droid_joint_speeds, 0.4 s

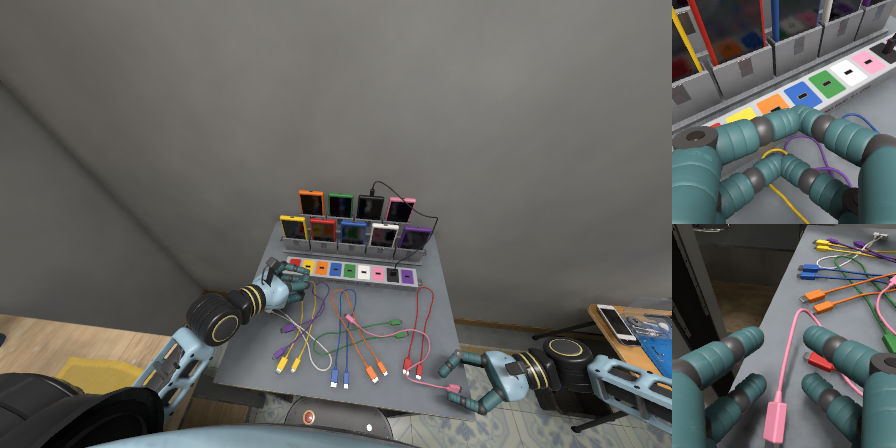R joints 10 84 -63 107 150 -61 -43, 222 -218 51, -22 91 -36, 97 24 0, 24, tips 19 -20 131, 19 20 131, -19 20 131, -19 -21 131. L joints -33 25 -7 141 28 -44 77, 397 132 112, 72 -46 -52, -54 -84 0, 0, tips 19 10 127, 19 2 121, -19 -6 126, -19 3 125. Torso joints 742. Base. Camera 129 9 621, 66 8 -74, 13 -99 0

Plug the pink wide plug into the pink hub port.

[0.00, 0.00, 0.00, 0.00, 0.00, 0.00, 0.00, 0.78, 0.000, 0.000, 0.000, 0.000, 0.000, 0.000, 0.000, 0.000, 0.000, 0.000, 0.000, 0.000, 0.00, 0.00, 0.00, 0.00, 0.00, 0.00, 0.00, 0.89, 0.000, 0.058, 0.031, 0.000, -0.074, 0.050, 0.000, -0.080, 0.056, 0.000, 0.078, 0.055, 0.000, 0.000, 0.000, 0.000]
